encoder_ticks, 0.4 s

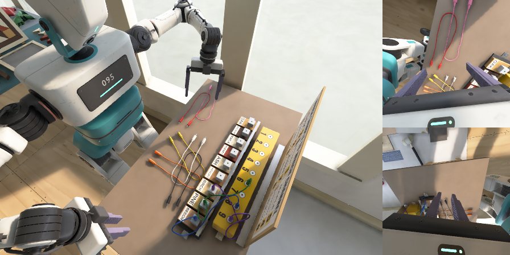R joints 90 76 -79 116 103 -87 -34, 400 -297 171, 7 25 -97, -96 26 0, 33. L joints 27 89 -22 129 104 -85 -20, 314 306 137, 0 -27 -96, 86 49 -14, 128. Torso joints 341. Base. Camera 655 -271 788, -35 49 -80, 84 53 -4
3068,2912,1148,3364,3223,1057,1661,33,2355,3059,1798,3518,3237,1084,1822,128,341,0,0,2048

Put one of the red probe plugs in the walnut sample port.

3067,2913,1148,3364,3223,1057,1660,33,2531,2952,1597,3593,3181,1104,1677,128,341,0,0,2048
